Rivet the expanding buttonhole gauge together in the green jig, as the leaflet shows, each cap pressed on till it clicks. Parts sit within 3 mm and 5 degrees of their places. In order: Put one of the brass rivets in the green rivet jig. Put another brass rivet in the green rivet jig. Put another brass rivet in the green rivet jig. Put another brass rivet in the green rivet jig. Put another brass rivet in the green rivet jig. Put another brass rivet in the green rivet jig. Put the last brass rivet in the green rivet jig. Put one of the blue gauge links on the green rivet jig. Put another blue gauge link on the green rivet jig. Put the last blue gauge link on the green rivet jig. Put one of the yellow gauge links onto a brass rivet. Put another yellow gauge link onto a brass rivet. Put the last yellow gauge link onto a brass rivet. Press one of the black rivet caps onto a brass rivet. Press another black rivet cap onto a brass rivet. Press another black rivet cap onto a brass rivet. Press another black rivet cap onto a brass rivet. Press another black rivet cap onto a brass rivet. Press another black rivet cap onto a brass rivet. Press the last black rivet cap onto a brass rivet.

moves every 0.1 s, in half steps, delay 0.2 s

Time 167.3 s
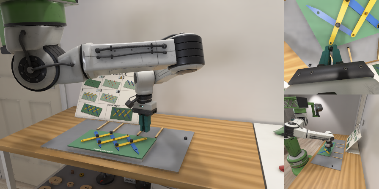C514 R497601478500600500415500553013e528514406

R448514517
R469514509
R485512504
hold
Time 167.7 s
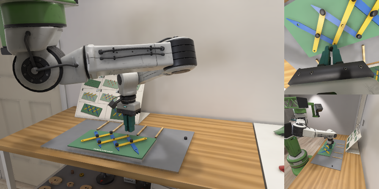C514 R483602482500600500415500553013e526516418

R500502500
hold
hold
R500504500
R500510500
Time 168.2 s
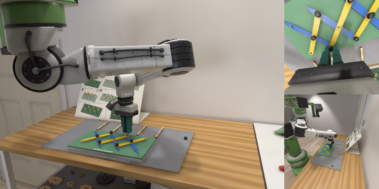C514 R480604483500600500415500553013e525518420

R500512500
R500510500
R500508500
hold
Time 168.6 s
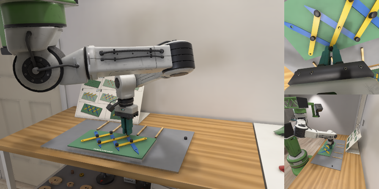C514 R480606483500600500415500553013e525519420

hold
hold
R500506500
R500510500
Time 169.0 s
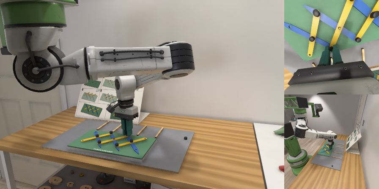C514 R480607483500600500415500553013e525519420

R498512499
R500512500
R500514500
R500512500
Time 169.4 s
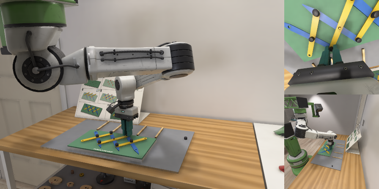C514 R480608483500600500415500553013e525520420

R500506500
R500500500
R500498500
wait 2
R500498500500500500512
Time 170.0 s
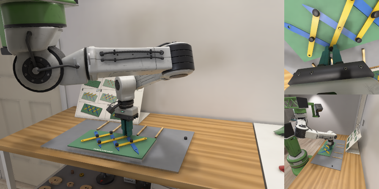C514 R480608483500600500415500553013e525520420

hold
hold
hold
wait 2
R501492498
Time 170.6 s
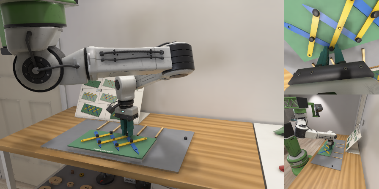C514 R480608483500600500415500553025e525520420

R504478498
R521468498
R546470498500502500500
R576478498
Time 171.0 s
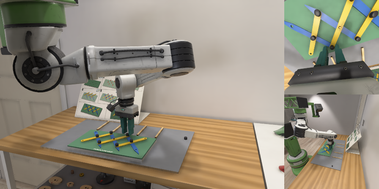C514 R481605483500600500415500553025e525518420

R598486497500504500500
R610492495500504500500
R611498496500504500500
R611500496500504500500
